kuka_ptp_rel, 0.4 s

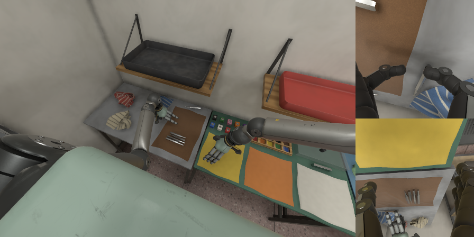R joints 86 26 -125 101 -35 -3 -20, 463 -41 107, 0 34 -94, -100 0 0, 126, tips 0 -75 145, 23 74 147, 0 74 147, -23 74 147. L joints 17 -2 24 78 -18 -87 -85, 577 328 42, 15 -11 -98, -16 98 -13, 26, tips 0 22 129, 23 -100 132, 0 -21 131, -23 -96 135. Torso joints 830. Base. Head 23 54. Camera 122 28 806, 53 22 -82, 39 -92 0

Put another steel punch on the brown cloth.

R: PTP_REL {A1 0.02, A2 0.07, A3 -0.01, A4 0.18, A5 0.01, A6 -0.14, A7 0.03}
L: PTP_REL {A1 9.72, A2 5.94, A3 -1.52, A4 -17.62, A5 0.02, A6 5.67, A7 -8.70}
